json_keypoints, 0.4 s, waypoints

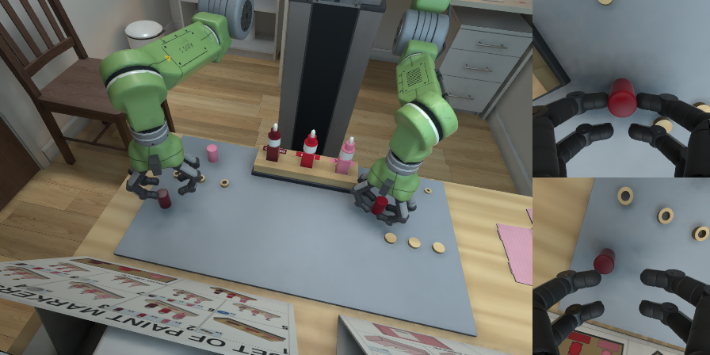R 561 -271 819, 0 1 -100, -42 91 1, 37, tips 19 -26 131, 18 26 131, -18 26 130, -18 -26 131. L 471 171 770, 0 0 -100, 45 89 0, 23, tips 18 20 131, 18 -19 130, -18 -15 130, -18 16 130. Base. Camera 913 -11 1326, -65 -11 -76, -21 98 4
{"right": {"points": [561.1, -271.7, 938.6, 572.5, -296.6, 818.3, 548.8, -244.9, 818.9], "thumb": [18.7, -26.4, 130.7], "index": [18.4, 26.4, 130.7], "middle": [-18.4, 26.3, 130.3], "ring": [-18.4, -26.4, 130.6]}, "left": {"points": [471.3, 170.6, 890.3, 481.0, 189.9, 770.3, 461.3, 151.4, 770.3], "thumb": [18.3, 20.1, 131.1], "index": [18.4, -19.1, 130.5], "middle": [-18.4, -15.4, 130.4], "ring": [-18.4, 15.8, 130.3]}, "base": [0.0, 0.0, 0.000]}

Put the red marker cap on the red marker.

{"right": {"points": [572.1, -289.5, 921.5, 584.0, -315.2, 801.5, 560.7, -263.5, 801.6], "index": [18.4, 26.5, 130.6], "middle": [-18.4, 26.4, 130.2], "ring": [-18.4, -26.4, 130.2]}, "left": {"points": [470.9, 170.9, 890.1, 479.8, 188.3, 770.1, 462.4, 153.3, 770.1], "thumb": [18.3, 18.9, 130.7], "index": [18.4, -16.4, 130.2], "middle": [-18.4, -15.6, 130.6], "ring": [-18.4, 16.1, 130.5]}, "base": [-0.2, 0.5, 0.000]}
